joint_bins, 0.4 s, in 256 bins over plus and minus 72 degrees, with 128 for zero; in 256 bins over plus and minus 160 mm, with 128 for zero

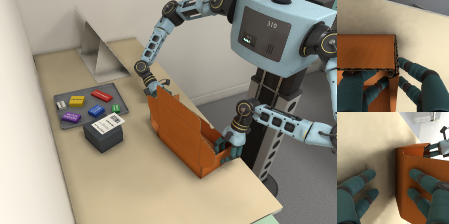R joints 21 68 -63 87 144 -57 -119, 354 -226 46, -1 88 -47, 0 47 88, 53, tips 19 -35 131, 19 34 131, -19 33 131, -19 -33 131. L joints 38 47 -84 126 23 -81 -8, 352 125 42, 34 0 -94, 0 100 0, 10, tips 18 12 132, 19 -14 131, -19 -13 131, -19 13 131. Torso joints 753. Base. Camera 966 541 858, -48 -59 -65, -79 61 3

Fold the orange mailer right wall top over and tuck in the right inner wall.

126 125 131 134 132 129 129 117 128 128 128 128 126 128 128 128 128 128 128 128 128 128 128 127 128 129 128 11 128 129 128 128 132 128 128 129 128 128 131 128 128 128 128 128
